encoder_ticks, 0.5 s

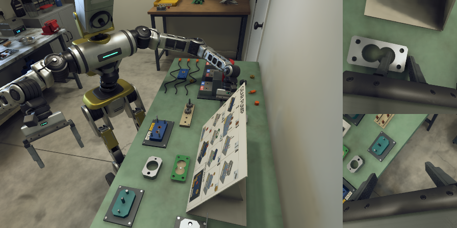R joints 55 78 -33 118 -103 91 37, 438 -371 1064, 47 -2 -88, -6 -100 0, 110. L joints 59 56 -62 74 -84 65 -50, 547 323 872, 27 -42 -87, -85 -53 0, 37. Torso joints 408. Base. Camera 998 -364 1558, -60 47 -65, 65 76 -6
2674,2935,1673,3392,874,3084,2470,110,2714,2690,1343,2889,1092,2792,1481,37,408,0,0,2048

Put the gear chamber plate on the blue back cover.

2674,2935,1673,3392,874,3085,2470,110,2734,2720,1339,2956,1042,2771,1655,44,408,0,0,2048
